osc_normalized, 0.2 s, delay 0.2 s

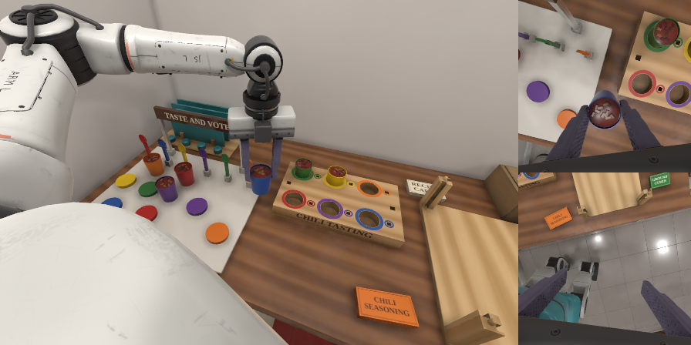R 300 -250 386, 0 0 -100, 0 -100 0, 128. L 430 325 154, 0 0 -100, 73 -68 0, 53. Base. Head 43 42. Camera 132 56 525, 54 50 -67, 68 -74 0

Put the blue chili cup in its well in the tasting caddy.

[0.000, 0.000, 0.000, 0.000, 0.000, 0.000, -1.00, 0.132, -0.267, 0.005, 0.007, 0.008, 0.001, 0.22, 0.000, 0.000, 0.000, 0.000, 0.000]
